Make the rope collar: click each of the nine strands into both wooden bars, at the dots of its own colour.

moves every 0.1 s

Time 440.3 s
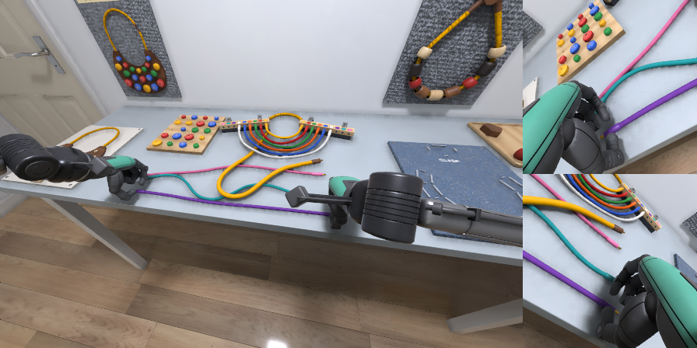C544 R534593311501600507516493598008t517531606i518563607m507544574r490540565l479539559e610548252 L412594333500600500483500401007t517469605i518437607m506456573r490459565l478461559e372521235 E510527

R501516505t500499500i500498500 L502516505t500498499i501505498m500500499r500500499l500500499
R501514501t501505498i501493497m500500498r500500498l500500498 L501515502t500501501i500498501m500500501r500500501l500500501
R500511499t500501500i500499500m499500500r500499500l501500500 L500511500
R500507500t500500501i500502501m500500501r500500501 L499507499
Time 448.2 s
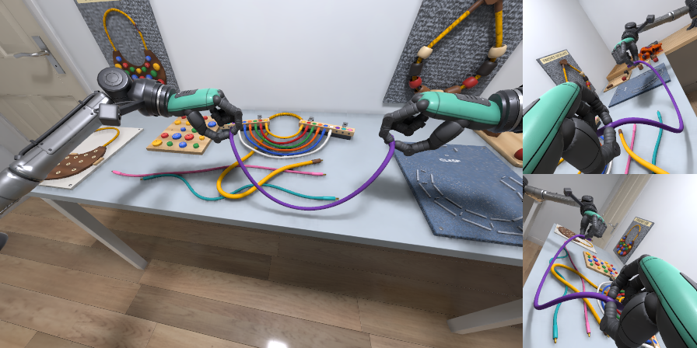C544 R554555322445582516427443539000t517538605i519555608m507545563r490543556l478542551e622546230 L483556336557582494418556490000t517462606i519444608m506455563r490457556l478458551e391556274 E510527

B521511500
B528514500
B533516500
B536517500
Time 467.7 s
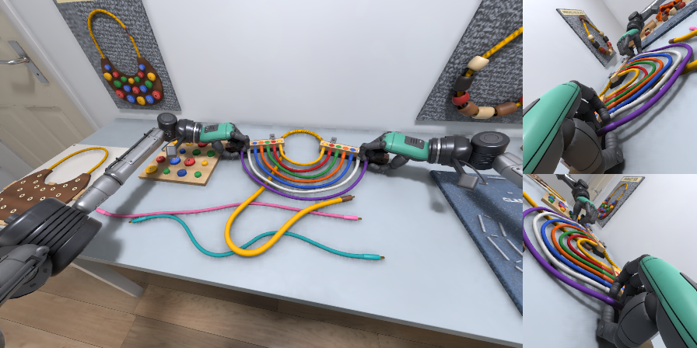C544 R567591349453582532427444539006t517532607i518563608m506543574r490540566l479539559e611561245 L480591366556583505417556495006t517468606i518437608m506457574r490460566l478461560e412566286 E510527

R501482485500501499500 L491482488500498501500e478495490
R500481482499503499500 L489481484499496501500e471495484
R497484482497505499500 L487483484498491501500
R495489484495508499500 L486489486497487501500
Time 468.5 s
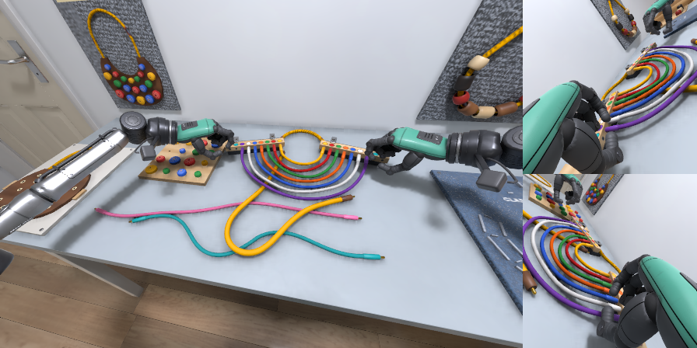C544 R565582339464588531434452558006t517532607i518563608m506543574r490540566l479539559e621551231 L469582357548586516421551465006t517468606i518438608m506457574r490460566l478461560e389560269 E510527

R494498494493513497500t500494499i500505499 L484498494496480503500t499506500i499494500
R494498493494513497500t499493500i499506500 L484498494496480502500t499511502i499489500
R494498493494512497500i499505500 L484498493495480503500t498515503i498484501
R494498493493513497500t500498500 L483499493495480503500t498516509i498483509
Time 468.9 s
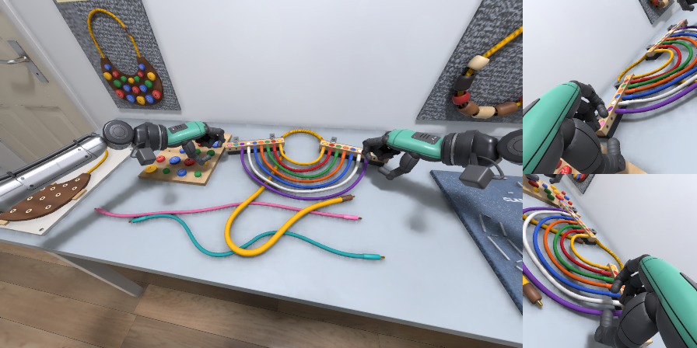C544 R563581336473592528444461573015t517526607i517568608m506543574r490540566l479539559e623546228 L462582355539589523432545442022t516478608i517427608m506457574r490460566l478461560e381551261 E510527

R494498494493513498500 L484498493495479503500t497515513i498485514
R494498494493513498500 L484498493496479502500t498511511
R494499493493513497500 L484498494496479503500
R494499493493513497500e499493505 L484499494496479503500t501502502
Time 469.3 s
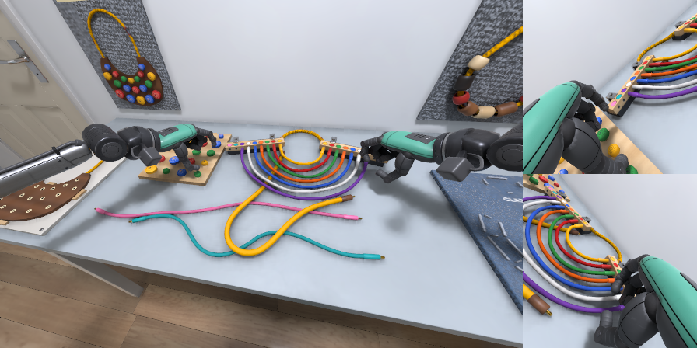C544 R561581333481595523457470585015t517526606i517568608m506543574r490540566l479539559e623543229 L456581352528592527450539422045t514494621i515412622m506457574r490460566l478461560e376543254 E510527

R494499494493513497500 L484499494496479503500t500500501
R494499494493513497500 L484499494496479502500t501501500
R494500494493513497500 L484498494496479502500
R494499494494513497500 L484498494496479503500
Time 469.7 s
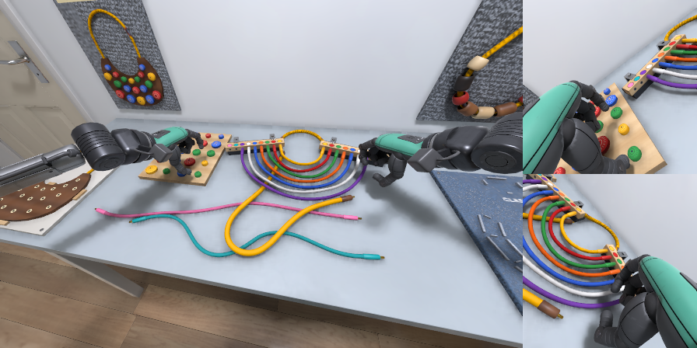C544 R559581331489598517472481594015t517526606i517568608m506543574r490540566l479539559e622542231 L449581350517594529473533409045t515495621i515412622m506457574r490460566l478461560e375541252 E510527

R494498494494512497500 L484498494495479503500
R494498493493512497500 L484499494495480503500
R494500493493513497500 L484500494496480503500
R493503493493513497500 L484503494496480503500
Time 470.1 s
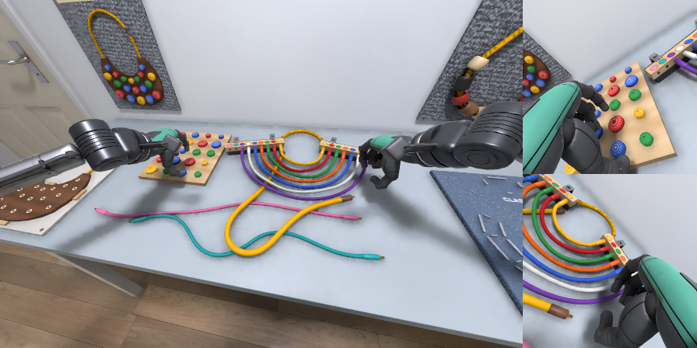C544 R557581328495599509488490599015t517526606i517568608m506543574r490540566l479539559e620542236 L442581347505596526499526404046t515495621i515412622m506457574r490460566l478461560e375541253 E510527

R493506494494512497500 L484505494496481503500t499500500
R494507494494510497500 L485507494496483503500
R495507495495508498500 L488507495497486502500
R497506496497506499500 L492506496497490501500
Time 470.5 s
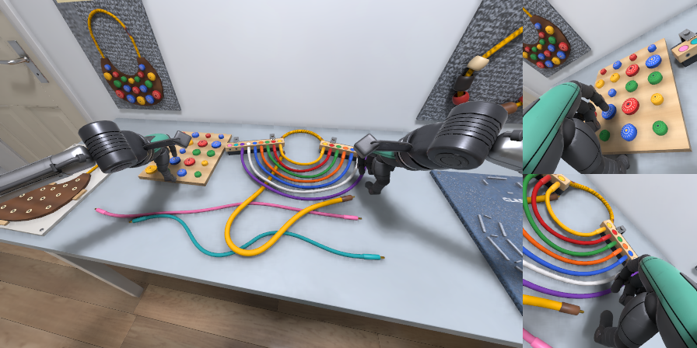C544 R555584325499600502503498600015t517526606i517568608m506543574r490540566l479539559e618543242 L436583345496598522522522405046t514495621i515412622m506457574r490460566l478461560e377544255 E510527

R498504498498503499500 L495504498498495501500
L498502499499498501500
hold
hold
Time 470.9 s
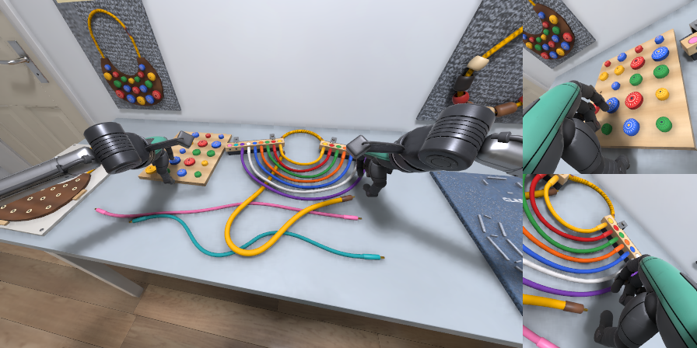C544 R554585325500600500505500600015t517526606i517568608m506543574r490540566l479539559e617543243 L434585344494598520526520406046t514495621i515412622m506457574r490460566l478461560e377545256 E510527

L500499500
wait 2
B496500500
R500500499 B486500500
B471500500
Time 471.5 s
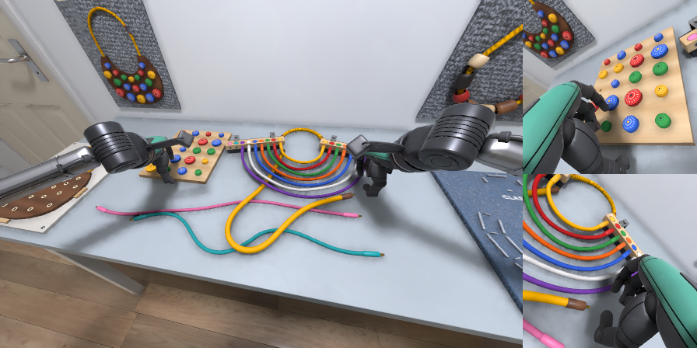C545 R554585324500600499505501600015t517526606i517568608m506543574r490540566l479539559e617543243 L434585344494598519526520406046t514495621i515412622m506457574r490460566l478461560e377545256 E510527

B456501500
B445501500
B438501500
B438501500
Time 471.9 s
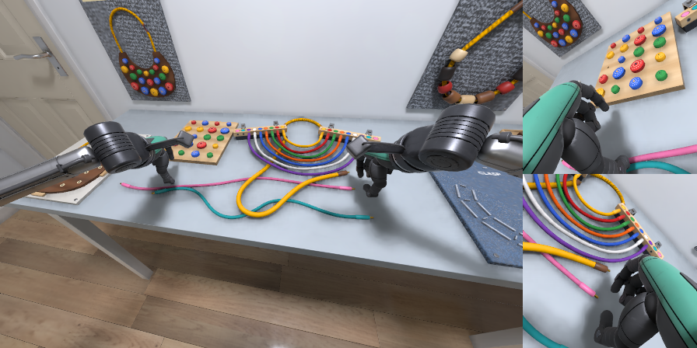C544 R554585325500600500505500600015t517526606i517568608m506543574r490540566l479539559e618543246 L434585344494598520526520406046t514495621i515412622m506457574r490460566l478461560e378545259 E510527

B441501500
B450501500
B461500500
B477500500
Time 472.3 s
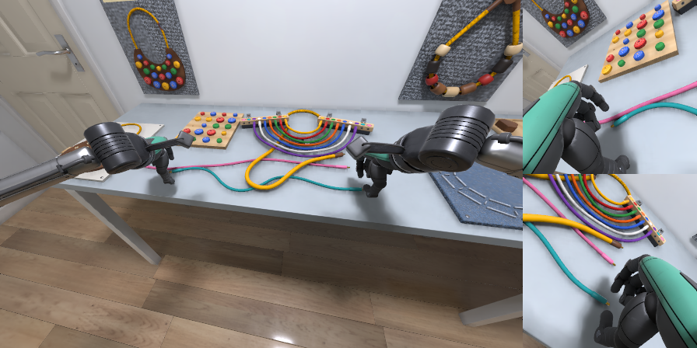C544 R554584325500600501505499600015t517526606i517568608m506543574r490540566l479539559e618543245 L434584345495598520526521406046t514495621i515412622m506457574r490460566l478461560e378545258 E510527

hold
hold
hold
hold
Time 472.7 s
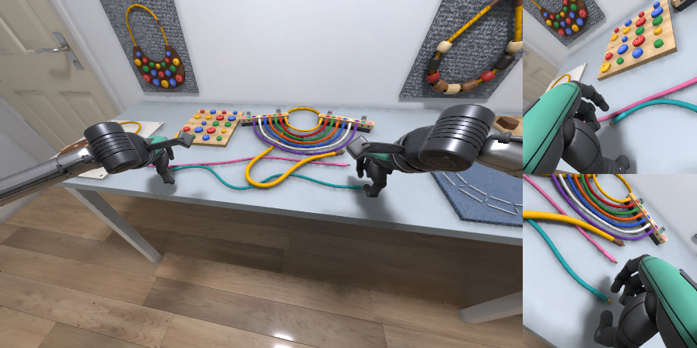C544 R554585324500600500505500600015t517526606i517568608m506543574r490540566l479539559e617543242 L434585344494598519526520406046t514495621i515412622m506457574r490460566l478461560e377545255 E510527

hold
hold
hold
hold
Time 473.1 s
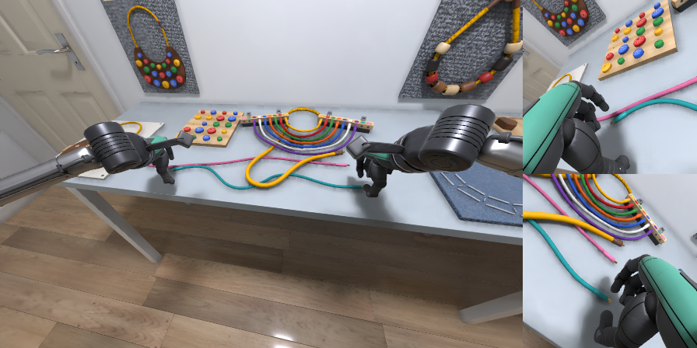C544 R554585325500600500505500600015t517526606i517568608m506543574r490540566l479539559e617543243 L434585344494598520526520406046t514495621i515412622m506457574r490460566l478461560e377545256 E510527

hold
hold
L497500504
L493501509
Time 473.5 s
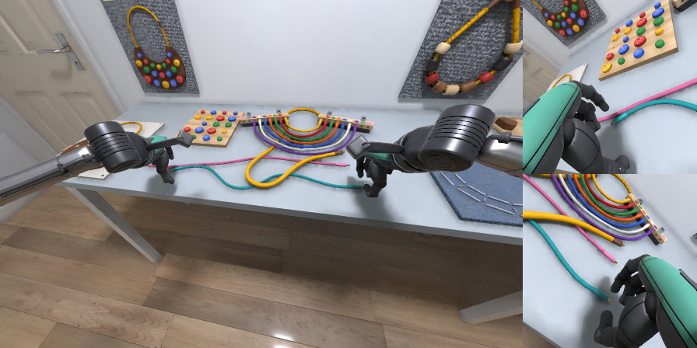C544 R554585325500600500505500600015t517526606i517568608m506543574r490540566l479539559e617543243 L433585345494598520526520406046t514495621i515412622m506457574r490460566l478461560e377545256 E510527

L487503517
L482504523
L479505528
L479505529500501500500
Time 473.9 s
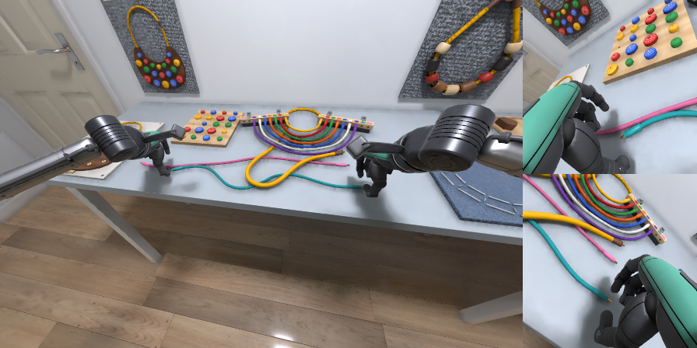C544 R554585325500600500505500600015t517526606i517568608m506543574r490540566l479539559e617543243 L426587355494598519526520406046t514495621i515412622m506457574r490460566l478461560e378546257 E510527

L480505527
L482506523
L487508516
L493510510
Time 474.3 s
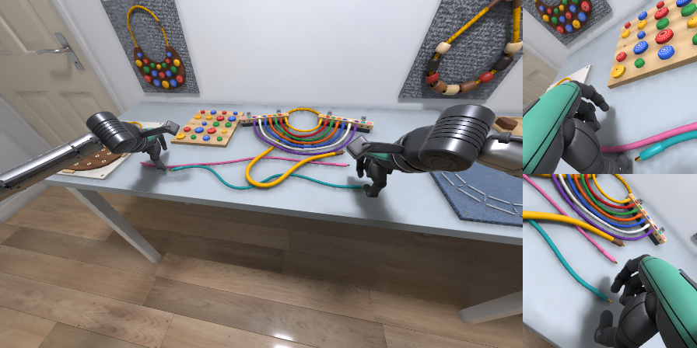C544 R554585324500600500505500600015t517526606i517568608m506543574r490540566l479539559e617543243 L420590363494598519525520405046t514495621i515412622m506457574r490460566l478461560e380549260 E510527

L497509506
L498506506
L497503509
L497502513500500499500
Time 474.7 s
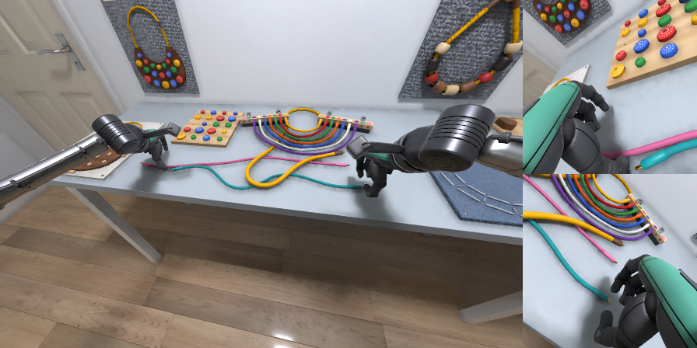C544 R554585325500600500505500600015t517526606i517568608m506543574r490540566l479539559e617543243 L419592367494598519525520405046t514495621i515412622m506457574r490460566l478461560e381551261 E510527

L496502516t500499500
L495501517
L495501516t500499500
L496501515
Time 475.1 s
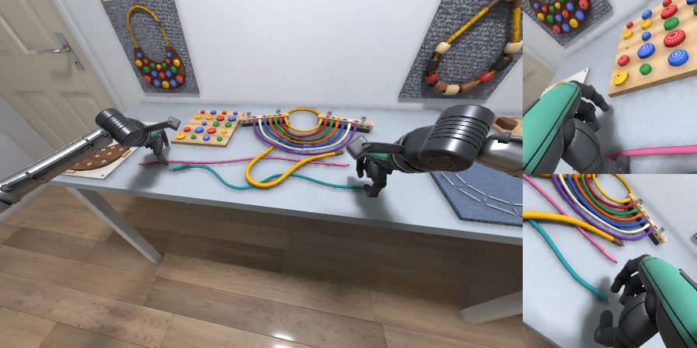C544 R554585325500600500505500600015t517526606i517568608m506543574r490540566l479539559e617543243 L417592373495598519525519405046t514495621i515412622m506457574r490460566l478461560e384553265 E510527

L497500512
L498499507t500498499i500503496
L500494501t502493492i501508487
L503490495500500500500t503487485i502511486
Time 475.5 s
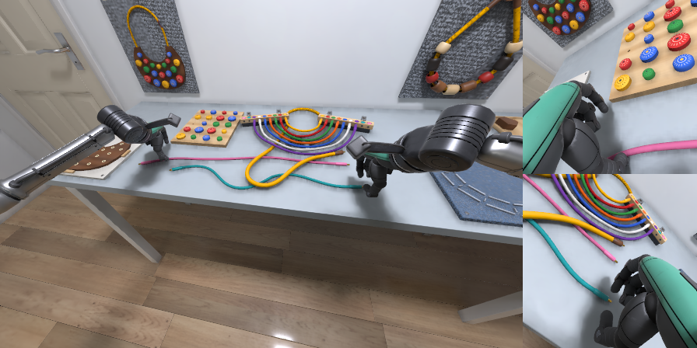C544 R554585324500600500505500600015t517526606i517568608m506543574r490540566l479539559e617543243 L417591375495598519525520405037t515490617i515419614m506457574r490460566l478461560e385554267 E510527

L508489488498500500500t502489487i501510490
L513493481496500499500t501491492i501510497
L516497477494500498500t501494498i501505500
L518500475493500498500t501496500i501505500
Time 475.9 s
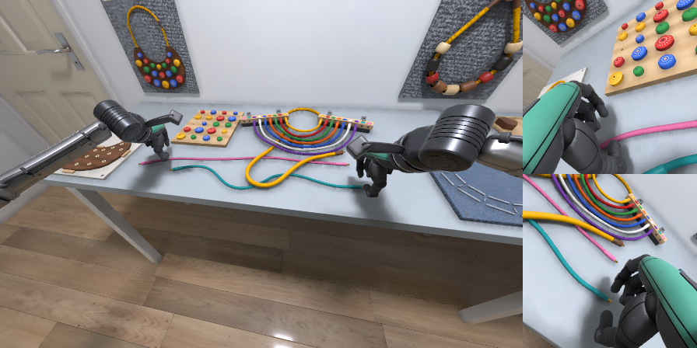C544 R554585325500600500505500600015t517526606i517568608m506543574r490540566l479539559e617543243 L422588367497599513526514404020t517478606i517429608m506457574r490460566l478461560e384552265 E510527

L518501474493500498500t500498500
L518501474493500499500i500502500e497495497
L518501474493500499500t500498500e497495498
L517501476494500498500t500499499i500502499
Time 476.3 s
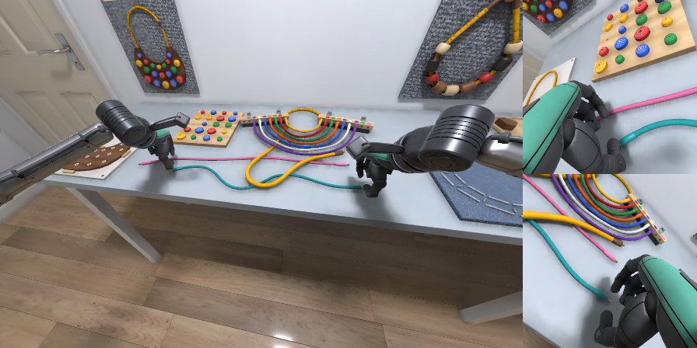C544 R554585325500600500505500600015t517526606i517568608m506543574r490540566l479539559e617543243 L430589356499600504526505404017t517476607i517432608m506457574r490460566l478461560e383551264 E510527

L513502481495500498500t501495499i501506498m500500498r500500498l501499498
L509500488496500499500t500499500i500499500m499500500r501500500l501500500
L505500494m500500501r500500501
Li499497501r500500501
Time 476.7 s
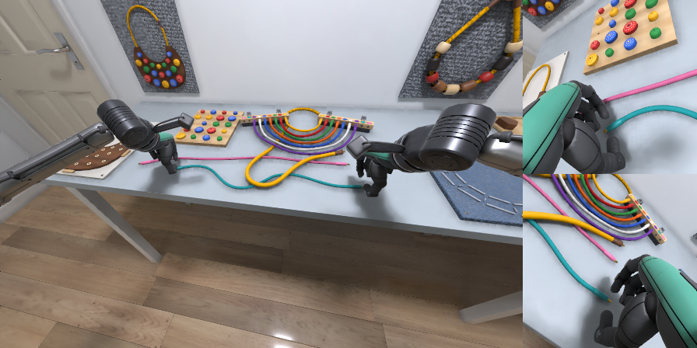C544 R554585324500600500505500600015t517526606i517568608m506543574r490540566l479539559e617543243 L433589352500600500526500403015t517474606i517432607m506457574r490460566l479461559e382550264 E510527

hold
hold
R500503503t500503500i500497500 L499501502t501495500i501505500
R500508507t500504499i501496499m500500499r500500499 L499503504t501496499i501503499m500500499r500500499
R499514512500501500500t500502500i500498500m500501500r499500500 L499507507t500499500i500501500m499500500r499500500
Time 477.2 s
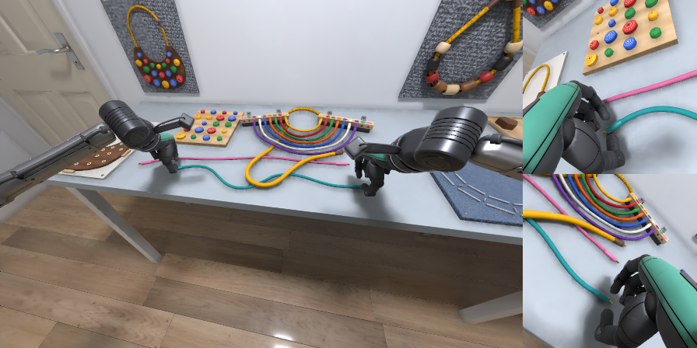C544 R554587326500600500505500600011t517528606i518566608m506543574r490540566l479539559e617543244 L433590353500600500526500403010t517471606i518435607m506457574r490460566l479461559e383551264 E510527

R499518516500502500500t500501499i500497499m500501500r499500500 L498510509t500501500i500501500r499500500
R499520514t501506498i501493497m500500498r500500498l500500498 L498512509t500495498i501507498m500500498r500500498l500499498
R500519510t500502500i500498500m500500501r501500500l500499500 L499513506t500498500i500502500m501500500r501500500l500499500
R500516505t500503499i500496499m500500499r501500500l500500499 L500513503t500496499i500504499m500500499r500500499l500500499
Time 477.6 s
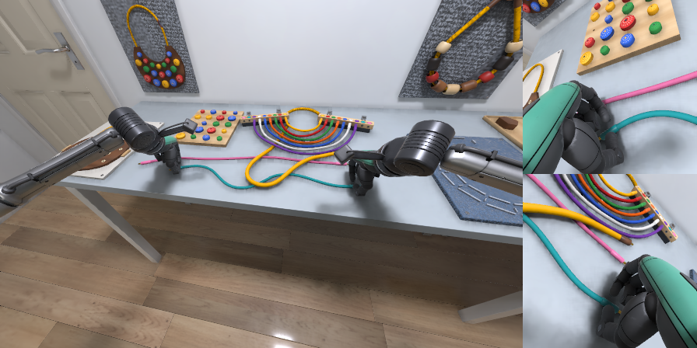C544 R554594331500600500507500600006t518532605i518562607m506543573r490540565l479539559e614547247 L432595356500600500526500403007t517469605i518438607m506457573r490460565l479460559e384553265 E510527

R500513502t500498502i500502502m500500501r500500502l500500501 L500513501t500501501i499498501m500500501r500500501l500501501
R500511499m500500501 L500511500
R500507499t500498501 L500508499
R500506499i499503502 Lt500501501
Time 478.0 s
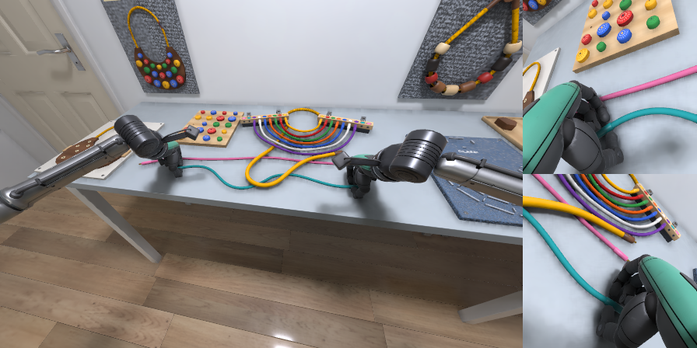C544 R554597332500600501507499600006t518532605i518562607m506543574r490540566l478539559e614548248 L432598357500600501526501403006t517468605i518437606m506457574r490460566l478461559e384554266 E510527

Li499498502
Rt500501501i500499501 Lt500499502i500501502
Rt500503501i500497501 Lt500497501i500503501
Li500504501
Rt500504501i500496501 Lt500496501i500504501
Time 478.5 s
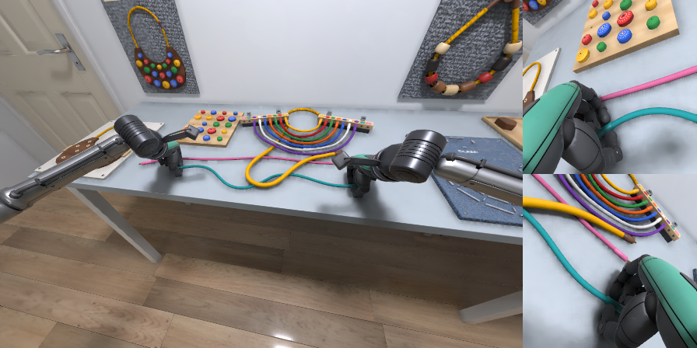C544 R554597332500600501507499600003t517534606i518560607m506543574r490540566l478539559e614549248 L432598357500600501526501403003t517466606i518439607m506457574r490460566l478461559e384554266 E510527

Ri500496501 Li500504501
Li500504501
Rt500502501i500496501 Lt500498500i500504501
Rt500500499i500499499r500500499 Lt500502500i500501500
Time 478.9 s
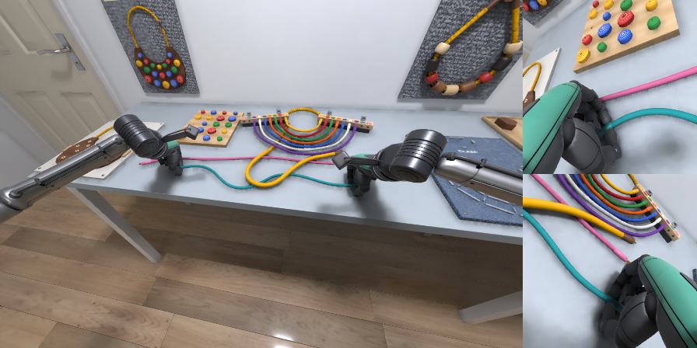C544 R554597332500600501507499600000t517536606i518558607m506543574r490540566l478539559e614548248 L432598357500600501526501403000t517464607i518442608m506457574r490460566l478461559e384554266 E510527

R500507499t501505497i501494497m500500497r500500497l501500498 L500506500t501497497i501504497m500500499r500500499l500499499
Rt501510494i502490494 Lt502492495i502509495m500500497r500500497l501499497
Rt502511494i502489495m500500497r500500497l501500497 Lt501488493i502511494
Ri502489495m500500497r500500497 Lt501489494i502511495m500500497r500500497
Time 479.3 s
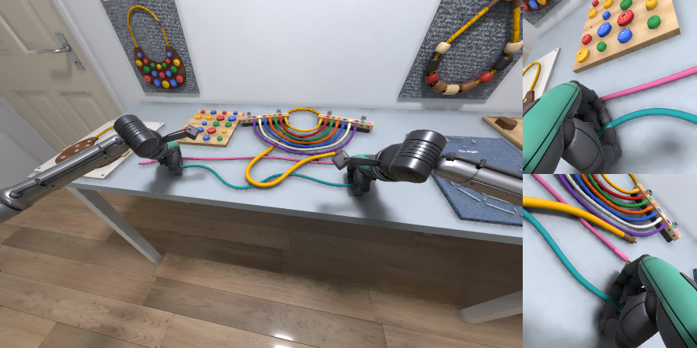C544 R554597332500600501507499600000t518537604i519557605m506544571r490540563l479539557e614548247 L432598357500600501526501403000t518463604i519444605m506457571r490460563l479460557e384554266 E510527

Rt502511495m500500497r500500497l501500498 Lm500500497r500500497l501500498
Rm500500497r500500497l500500498 Li502511495m500500497l500500498
Ri502489495m500500497r500500497l500500498 Lt501489495m500500497r500500497l500500498
Lm500500497r500500497l500500498
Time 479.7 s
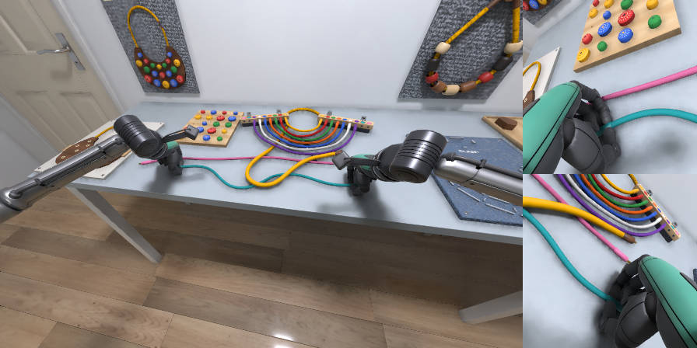C544 R554597332500600501507499600000t518538604i519557606m506544567r490540560l479539554e614549247 L432598357500600501526501404000t518463604i520444606m506457567r490460560l479460554e384554266 E510527

R500504499t502517490i503483490m500500497r500501498l500501498 L501503499t502483490i502517490m500500497l500499498
R500502499t503521486i505480487m500500497r500501498 L501501499t503479487i503520487m500500497r500499498l500499498
R500499497i505479486l500501498 L501499497499501500500t504479486i504521486m500499498l500499498
R499496493499501500500t503521486m500501498r499501498 L499495494500503500500t504479486m500499498r500499499
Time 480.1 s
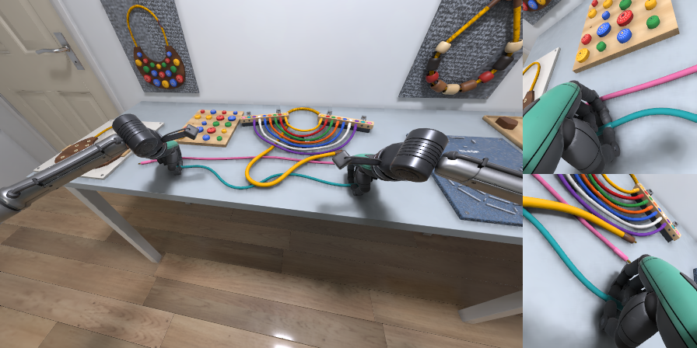C544 R554597331500600500507500600000t518539604i519557607m506544564r490541558l479540552e614548247 L432598355500600500525500403000t517462604i519444607m506456564r490459558l478459552e384554265 E510527

R500494487500502500500i505478485l500501499 L496493488501505500500t504478486i505522485r500499499l500499499
R501493481501502500500t503522485m500501499r500501499l500501499 L492492482501508500500t504478485m500499499
R501495475501503499500e509494486 L490495475501510500500i505522484r499499499
R501498471501504499500i505477483r500502499e509494484 L489497472501511500500
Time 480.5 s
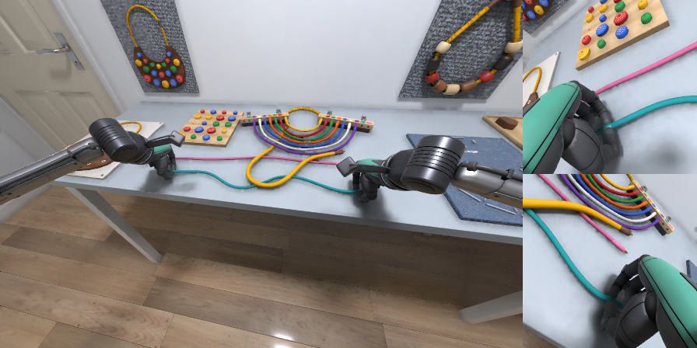C544 R554595323500600502511498599000t517539605i519556608m506545563r490542556l478541551e616547243 L429595348500600502514502401000t517462605i519444607m506455563r490458557l478458551e378548258 E510527

R500499470502504500500 L489500470501512500500
R500500469502504500500 L488500470502513500500t504477484i505523483r500498499
R501501470501503500500t504523484 L489500471502512500500
R501500473501503500500 L490500473501511500500
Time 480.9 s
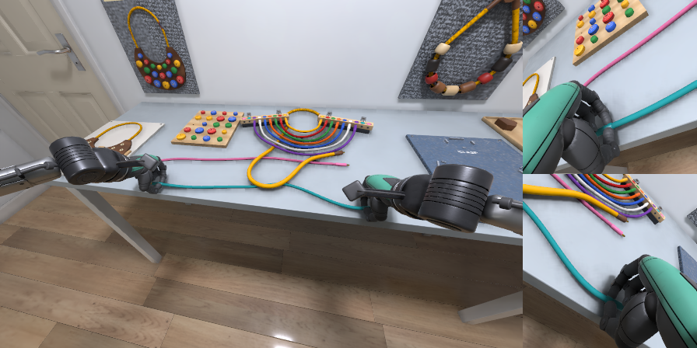C544 R554595312500600504516496599000t517538605i519556608m506545563r490543556l478541551e620546236 L424595337500600505497505400000t516462605i519445608m506455563r490457556l478458551e373532244 E510527

R501500479 L492500479500509500500
R500500486500502499500 L494500485500506500500
R500501492 L496500492500504500500
hold
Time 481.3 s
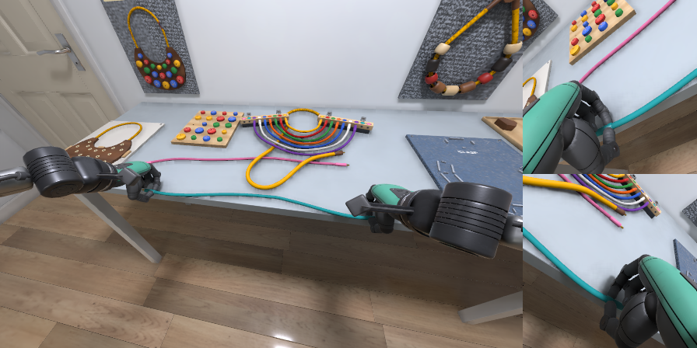C544 R555595306501600505518495598000t517539605i519556608m506545563r490543556l478541551e621546232 L422596331501600505489505401000t516462605i519445608m506455563r490457556l478458551e372523238 E510527

hold
hold
hold
hold
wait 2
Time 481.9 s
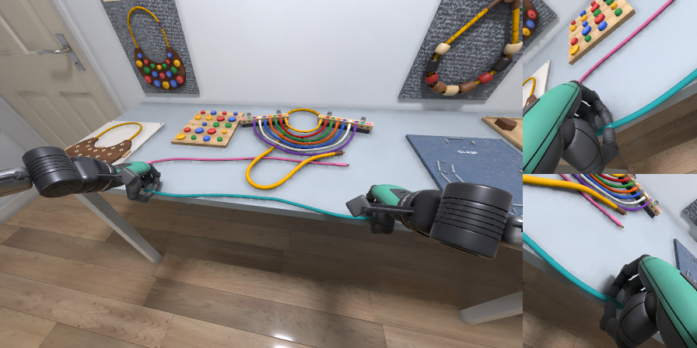C544 R555595306501600505518495598000t517539605i519556608m506545563r490543556l478541551e621546232 L422596331501600505489505401000t516462605i519445608m506455563r490457556l478458551e372523237 E510527

hold
hold
hold
hold
hold
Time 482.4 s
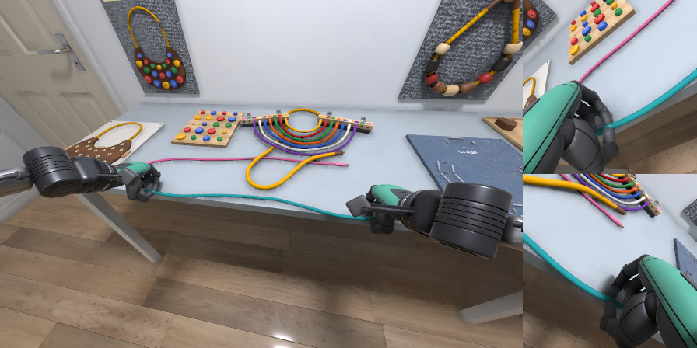C544 R555595306501600505518495598000t517539605i519556608m506545563r490543556l478541551e621546232 L422596331501600505489505401000t516462605i519445608m506455563r490457556l478458551e372523237 E510527

hold
hold
hold
hold
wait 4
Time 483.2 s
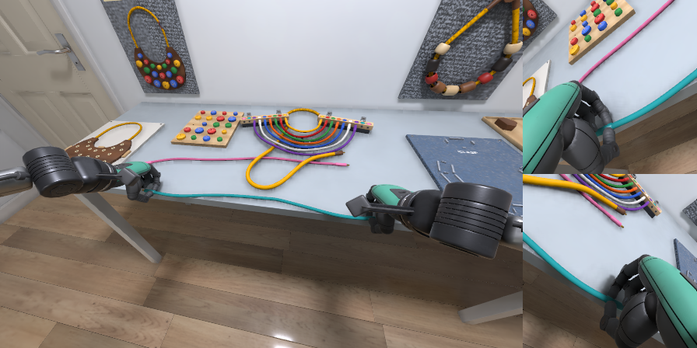C544 R555595306501600505518495598000t517539605i519556608m506545563r490543556l478541551e621546232 L422596331501600505489505401000t516462605i519445608m506455563r490457556l478458551e372523237 E510527

hold
hold
hold
hold
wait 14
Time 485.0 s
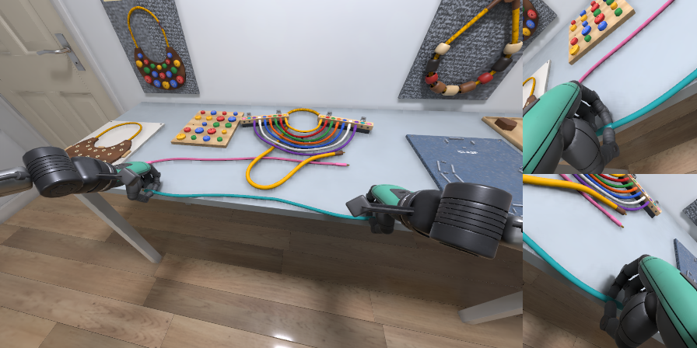C544 R555595306501600505518495598000t517539605i519556608m506545563r490543556l478541551e621546232 L422596331501600505489505401000t516462605i519445608m506455563r490457556l478458551e372523237 E510527

hold
hold
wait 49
R499495500 L501495500
R499489500 L502489499
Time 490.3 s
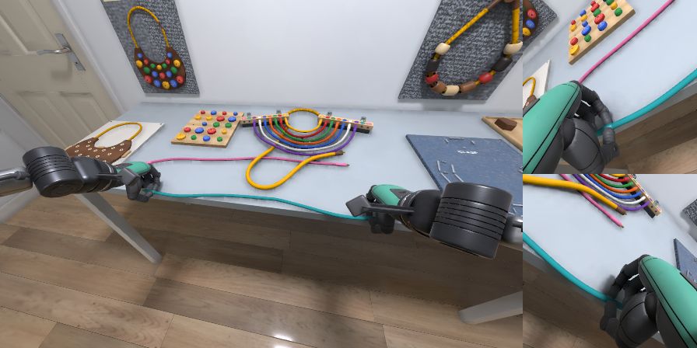C544 R555595306501600505518495598000t517539605i519556608m506545563r490543556l478541551e621546232 L422595331501600505489505401000t516462605i519445608m506455563r490457556l478458551e372523237 E510527

R499479500 L503479499
R499470500501499501500 L505471499500501500500
R499460501501498501500 L510460500501503499500e500497494
R500452503501497501500e502482501 L514453499501504498500e501500496
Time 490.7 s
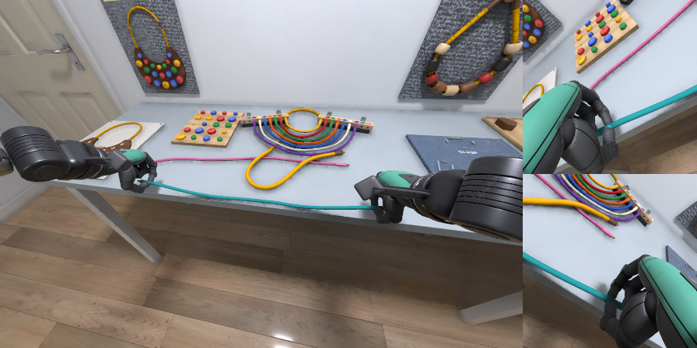C544 R554583307501600506517494598000t517539605i519556608m506545563r490543556l478541551e622543233 L424584331501600505488506401000t516462605i519445608m506455563r490457556l478458551e372520235 E510527

R501447503501496501500 L517448500501504498500
R502445504502496502500 L517447500501505498500
R502449503502495502500 L518449500501506498500
R502453504502494502500 L518453500501507497500
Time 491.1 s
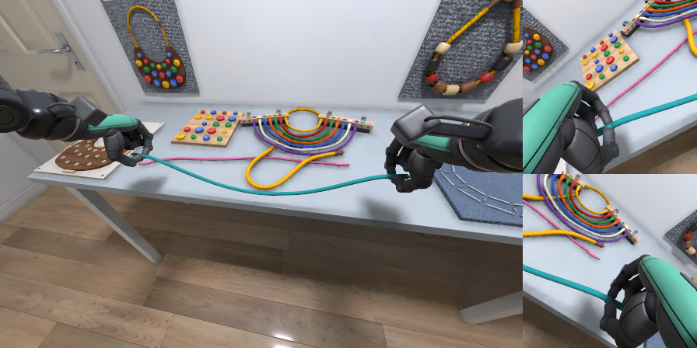C544 R555562308498600508512492599000t517539605i519556608m506545563r490543556l478541551e622536233 L431563331504600507481508402000t516462605i519445608m506455563r490457556l478458551e372522237 E510527

R502466504503490502500 L519466500502510496500
R502479504505487503500 L519480500503513495500
R503492503506484505500 L519491501504516494500
R503497503507483506500 L520496501505518493500
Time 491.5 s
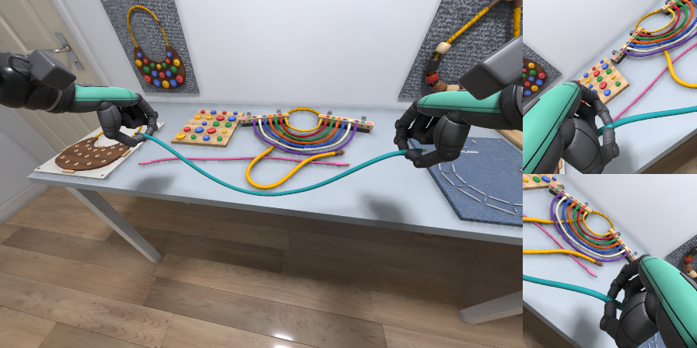C544 R555552310492599513495487599000t517539605i519556608m506545563r490543556l478541551e624534228 L439553332512599510466513407000t516462605i519445608m506455563r490457556l478458551e372526240 E510527

R503500504507482505500 L520499501505519492500
R503500504507482505500 L519500501505520492500
R502501504507482505500 L519501501505520492500
R503500504507482506500 L519501501505519493500
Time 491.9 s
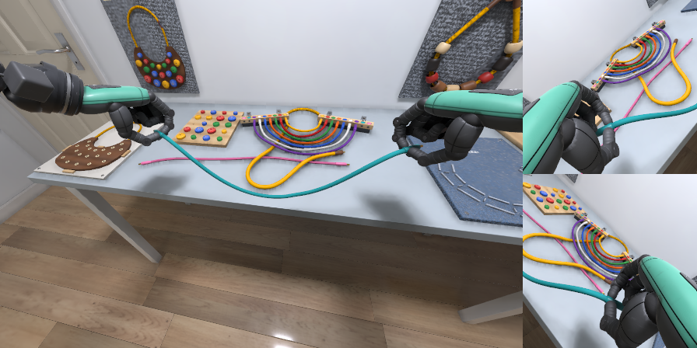C544 R556552312481596519472476593000t517539605i519556608m506545563r490543556l478541551e626535218 L448553332525596511444524421000t516462605i519445608m506455563r490457556l478458551e372527241 E510527

R503500504507482506500 L520500501505519493500
R503500504507482505500 L520500501504519493500
R502500505507482505500 L520500502504519492500
R502500505507482505500 L519500502505519492500
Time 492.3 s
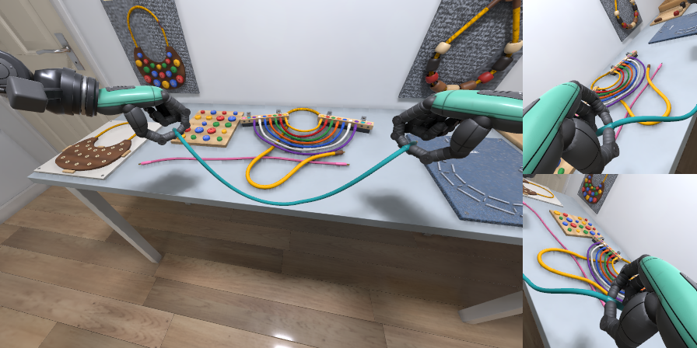C544 R556552314469593522452465581000t517539605i519556608m506545563r490543556l478541551e626536214 L456553333537592509428535440000t516462605i519445608m506455563r490457556l478458551e373533247 E510527

R503501505507482505500 L520500502505519493500
R503501504507482505500 L521500501505520493500
R503500505507482505500e499504510 L523500501505520493500
R503499506507482505500 L525500502505519493500
